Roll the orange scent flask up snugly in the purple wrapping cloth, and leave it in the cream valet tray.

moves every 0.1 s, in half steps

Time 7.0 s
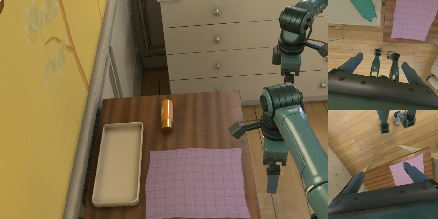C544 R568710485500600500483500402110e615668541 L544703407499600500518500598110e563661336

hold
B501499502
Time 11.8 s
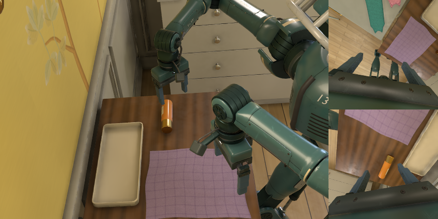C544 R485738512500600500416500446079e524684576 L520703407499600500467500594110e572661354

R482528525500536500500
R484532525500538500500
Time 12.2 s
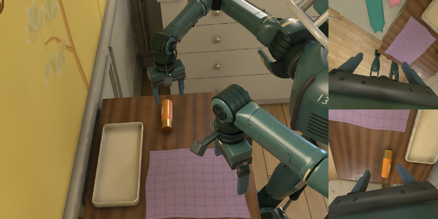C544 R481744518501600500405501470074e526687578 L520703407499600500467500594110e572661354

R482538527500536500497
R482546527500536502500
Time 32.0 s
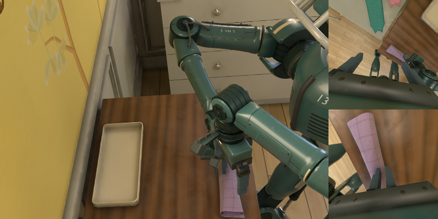C544 R519764455500600500400500503013e497685523 L520703407499600500467500594110e572661354

R544502499e499494482
R544506499e499496478
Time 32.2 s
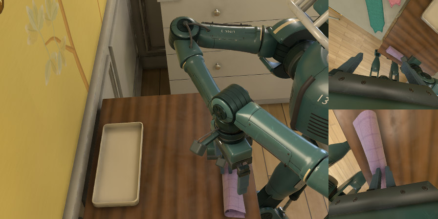C544 R523765455500600500400500503013e497685521 L520703407499600500467500594110e572661354

R542502499e499496480
R528488500e500492492
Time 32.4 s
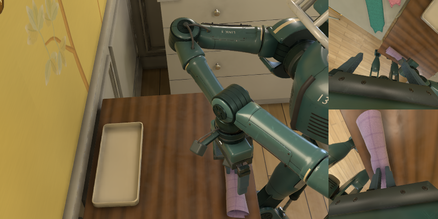C544 R528765455500600500400500503013e497684519 L520703407499600500467500594110e572660354

R510470499500500498512e504482502
R500470500
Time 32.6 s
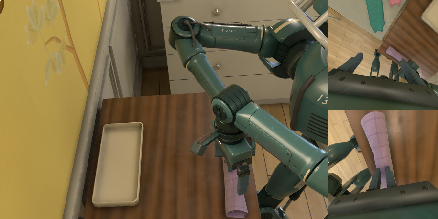C544 R528761454500600500400500503019e498683519 L520704407499600500467500594110e572661354

R498484500500500500540
R498498500500500500540
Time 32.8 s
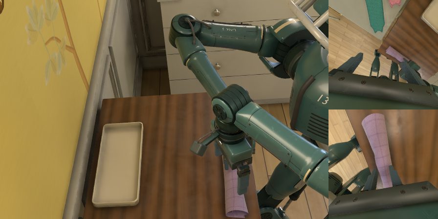C544 R528760455500600500400500503037e498681519 L520703407499600500467500594110e572661354

R498504500500500500537
hold
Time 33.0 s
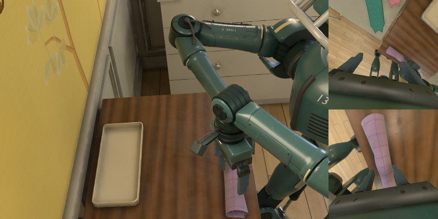C544 R528760455500600500400500503055e498682519 L520703407499600500467500594110e572661354

hold
hold
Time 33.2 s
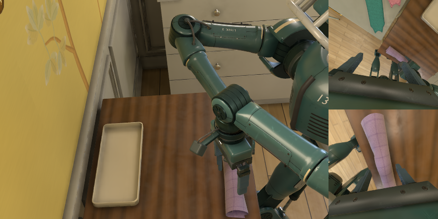C544 R528761455500600500400500503070e498682519 L520703407499600500467500594110e572661354

hold
R500514500
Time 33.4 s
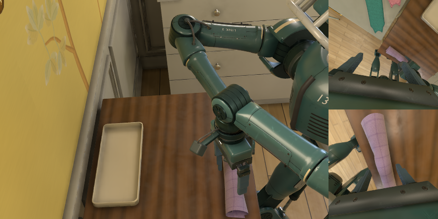C544 R528761454500600500400500503070e498682519 L520703407499600500467500594110e572661354

R498530500
R498542500
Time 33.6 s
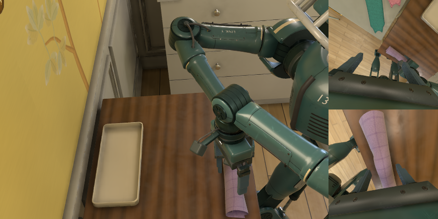C544 R528765455500600500400500503070e498683519 L520703407499600500467500594110e572661354

R498548500500500500496
R500544500
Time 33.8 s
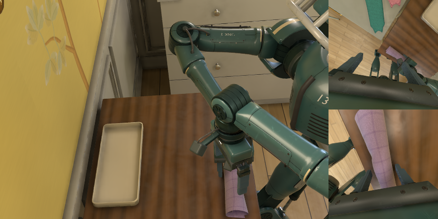C544 R527770454500600500400500503066e497686518 L520703407499600500467500594110e572661354

R500534500500500500496
R498520500
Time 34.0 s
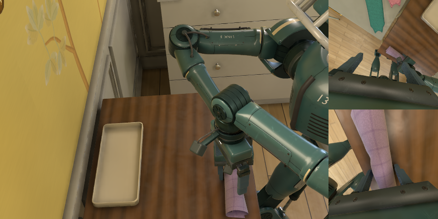C544 R527773455500600500400500503062e497689517 L520703407499600500467500594110e572661354

R500508500500500500496
hold
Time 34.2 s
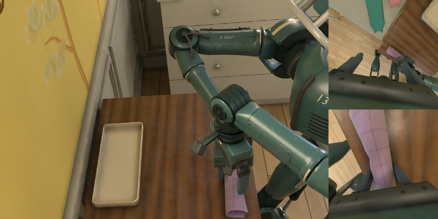C544 R527773454500600500400500503058e497689517 L520703407499600500467500594110e572661354

R500500500500500500496
hold
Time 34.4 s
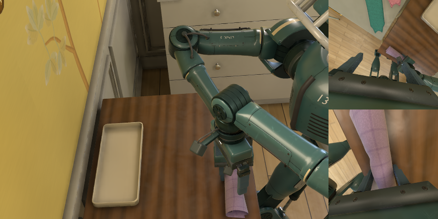C544 R527773454500600500400500503054e497690517 L520703407499600500467500594110e572661354

R500500500500500500496
hold
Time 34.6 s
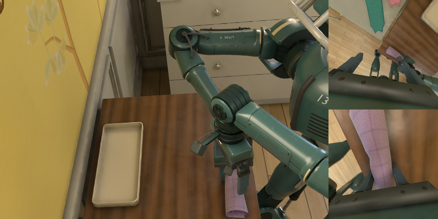C544 R527773454500600500400500503050e497690517 L520703407499600500467500594110e572661354

R500500500500500500496
hold
